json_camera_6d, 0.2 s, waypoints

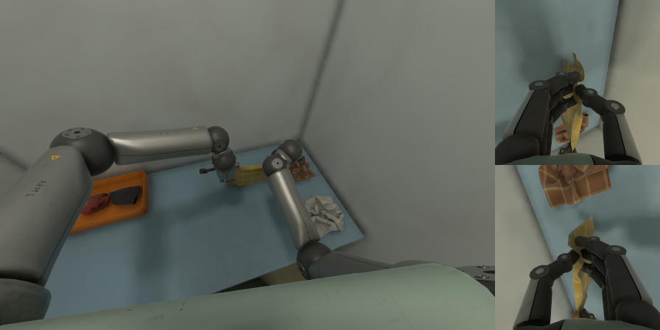R 118 3 812, -9 21 97, 15 97 -20, 0, tips 0 -5 143, 23 5 144, 0 11 147, -23 4 144. L -91 29 788, -7 20 98, -15 -97 19, 0, tips 0 5 143, 23 -5 144, 0 -12 147, -23 -5 144. Base. Head -7 52. Camera 1590, 0 -62 -79
{"right": {"position": [0.118, 0.003, 0.812], "rotation": [0.985, -0.124, 0.116, 0.145, 0.970, -0.196], "gripper": 0.000, "thumb": [0.000, -0.005, 0.143], "index": [0.023, 0.005, 0.144], "middle": [0.000, 0.011, 0.147], "ring": [-0.023, 0.004, 0.144]}, "left": {"position": [-0.091, 0.029, 0.788], "rotation": [-0.986, 0.131, -0.101, -0.148, -0.971, 0.190], "gripper": 0.000, "thumb": [0.000, 0.005, 0.143], "index": [0.023, -0.005, 0.144], "middle": [0.000, -0.012, 0.147], "ring": [-0.023, -0.005, 0.144]}, "base": [0.000, 0.000, 0.000], "head": [-0.120, 0.902]}

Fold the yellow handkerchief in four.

{"right": {"position": [0.118, 0.004, 0.812], "rotation": [0.985, -0.124, 0.116, 0.145, 0.970, -0.197], "gripper": 0.000, "thumb": [0.000, 0.000, 0.140], "index": [0.023, 0.004, 0.144], "middle": [0.000, 0.003, 0.144], "ring": [-0.023, 0.003, 0.144]}, "left": {"position": [-0.091, 0.029, 0.788], "rotation": [-0.986, 0.131, -0.101, -0.148, -0.971, 0.190], "gripper": 0.000, "thumb": [0.000, 0.000, 0.140], "index": [0.023, -0.005, 0.144], "middle": [0.000, -0.004, 0.144], "ring": [-0.023, -0.004, 0.144]}, "base": [0.000, 0.000, 0.000], "head": [-0.117, 0.901]}
